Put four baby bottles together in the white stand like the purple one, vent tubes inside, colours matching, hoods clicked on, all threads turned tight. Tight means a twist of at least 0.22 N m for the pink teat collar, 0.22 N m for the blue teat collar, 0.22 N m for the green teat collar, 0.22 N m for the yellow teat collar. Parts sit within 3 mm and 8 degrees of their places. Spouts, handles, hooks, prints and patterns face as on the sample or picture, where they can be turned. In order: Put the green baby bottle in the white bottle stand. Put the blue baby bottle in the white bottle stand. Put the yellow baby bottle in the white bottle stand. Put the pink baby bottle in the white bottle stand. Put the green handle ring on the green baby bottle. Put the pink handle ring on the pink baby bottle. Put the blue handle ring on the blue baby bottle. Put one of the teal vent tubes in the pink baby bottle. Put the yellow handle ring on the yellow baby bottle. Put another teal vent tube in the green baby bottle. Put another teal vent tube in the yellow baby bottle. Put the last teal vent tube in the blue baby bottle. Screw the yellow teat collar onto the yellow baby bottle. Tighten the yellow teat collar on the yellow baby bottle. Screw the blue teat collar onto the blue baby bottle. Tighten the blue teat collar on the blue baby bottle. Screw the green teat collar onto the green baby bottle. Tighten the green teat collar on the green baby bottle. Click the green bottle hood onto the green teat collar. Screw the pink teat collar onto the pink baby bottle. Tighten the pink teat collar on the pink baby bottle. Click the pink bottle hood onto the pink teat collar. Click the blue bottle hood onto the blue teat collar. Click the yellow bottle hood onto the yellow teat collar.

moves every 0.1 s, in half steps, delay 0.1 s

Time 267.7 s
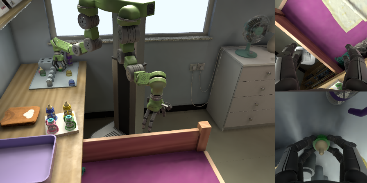C532 R329733711500600500599500485031t519478647i518525647m482523647r482477647e391664666 L529690486500600500442500418126t518574647i518426647m482426647r482574647e501653553

R500470500
R502476500
R502486500
hold
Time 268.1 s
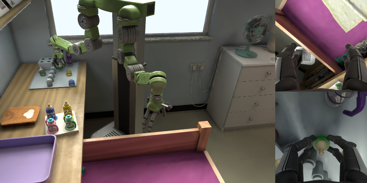C532 R329727711500600500599500485031t519478647i518525647m482523647r482477647e391662666 L529690486500600500442500418126t518574647i518426647m482426647r482574647e501653553

R500498502
hold
hold
hold
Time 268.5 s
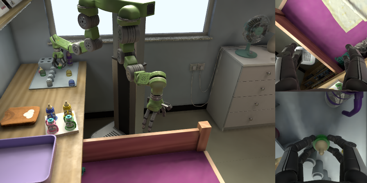C532 R329726711500600500599500484031t519478647i518525647m482523647r482477647e391662666 L529690486500600500442500418126t518574647i518426647m482426647r482574647e501653553

R502490500
R500478498500498500500
R496458494500496500500
R491442485500494500500
R473442460500484500500
